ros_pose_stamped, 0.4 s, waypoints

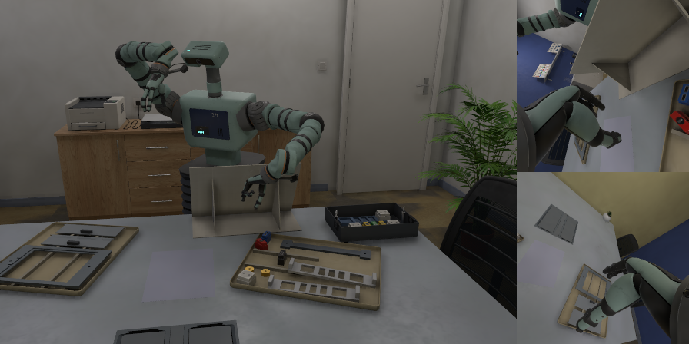R 486 4 488, 0 0 -100, 100 0 0, 81, tips 13 -10 103, 18 89 104, 3 90 105. L 505 368 193, 22 -23 -95, 38 92 -14, 32, tips 12 -9 104, 13 -70 105, 5 -37 63. Base. Camera 1738 913 742, -88 -37 -31, -38 92 0
right_pose: {position: {x: 0.4863, y: 0.0038, z: 0.4881}, orientation: {x: 0.708, y: 0.706, z: -0.001, w: 0.001}}
right_gripper: {position: 0.0806}
right_thumb: {thumb_x: 0.0126, thumb_y: -0.0104, thumb_z: 0.1033}
right_index: {index_x: 0.0178, index_y: 0.0890, index_z: 0.1043}
right_middle: {middle_x: 0.0034, middle_y: 0.0896, middle_z: 0.1053}
left_pose: {position: {x: 0.5050, y: 0.3677, z: 0.1934}, orientation: {x: 0.182, y: 0.970, z: -0.095, w: 0.130}}
left_gripper: {position: 0.0316}
left_thumb: {thumb_x: 0.0122, thumb_y: -0.0090, thumb_z: 0.1042}
left_index: {index_x: 0.0127, index_y: -0.0695, index_z: 0.1055}
left_middle: {middle_x: 0.0055, middle_y: -0.0368, middle_z: 0.0627}
base: {forward: 0.0000, left: 0.0000, turn_left: 0.000}

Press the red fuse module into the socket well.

right_pose: {position: {x: 0.4864, y: 0.0036, z: 0.4885}, orientation: {x: 0.708, y: 0.706, z: 0.000, w: 0.001}}
left_pose: {position: {x: 0.4717, y: 0.3972, z: 0.1678}, orientation: {x: 0.256, y: 0.967, z: -0.003, w: 0.001}}
left_gripper: {position: 0.0322}
left_thumb: {thumb_x: 0.0122, thumb_y: -0.0091, thumb_z: 0.1042}
left_index: {index_x: 0.0127, index_y: -0.0695, index_z: 0.1054}
